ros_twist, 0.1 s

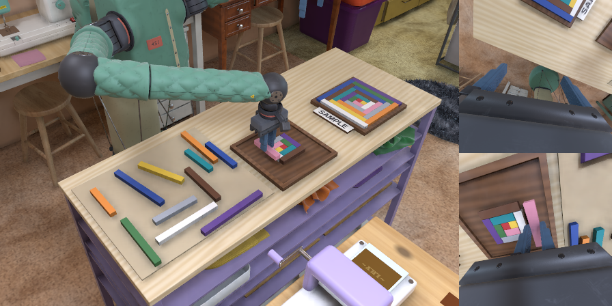R 813 -194 76, 0 0 -100, -20 -98 0, 19. L 629 304 291, 0 0 -100, 0 -100 0, 110. Camera 1385 -1062 983, -47 57 -67, 77 64 0

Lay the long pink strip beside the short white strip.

right_twist: {linear: {x: 0.005, y: 0.034, z: -0.086}, angular: {x: 0.00, y: 0.00, z: 0.00}}
right_gripper: {position: 0.015}
left_twist: {linear: {x: 0.001, y: -0.001, z: 0.000}, angular: {x: 0.00, y: 0.00, z: 0.00}}
left_gripper: {position: 0.110}
